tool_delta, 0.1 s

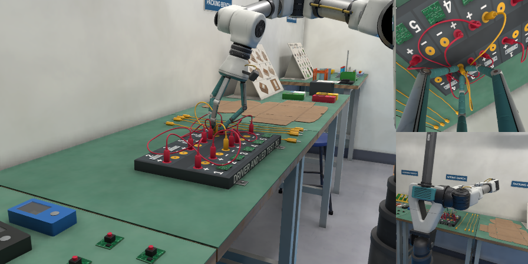R 55 247 1040, -29 96 -2, -96 -29 -7, 20, tips 0 -16 200, 14 9 200, -14 8 199. Base. Camera 1102, 0 25 97, 100 -1 0

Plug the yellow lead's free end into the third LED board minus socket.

R501502501522500500494t500504500i497497500m503499500 B500500500
